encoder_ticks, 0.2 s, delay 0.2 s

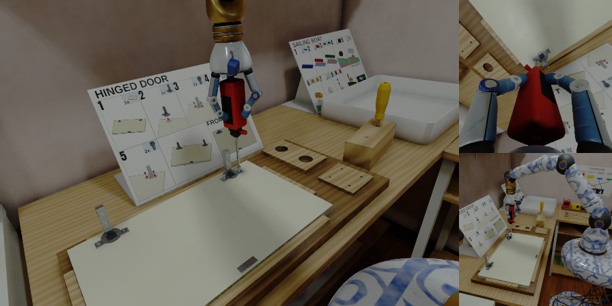R joints 13 36 0 77 0 67 -36, 585 -118 203, 0 0 -100, 92 39 0, 40, tips 0 -24 146, 21 14 146, -29 18 146. Torso joints 516. Base. Camera 136 256 416, 69 -54 -48, -65 -76 -9
2195,2455,2053,2929,2043,2808,1644,40,0,-24,146,21,14,146,-29,18,146,516,0,0,2048

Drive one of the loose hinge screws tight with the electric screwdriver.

2195,2454,2053,2928,2043,2809,1644,25,0,2,132,-13,-2,124,8,-2,124,516,0,0,2048
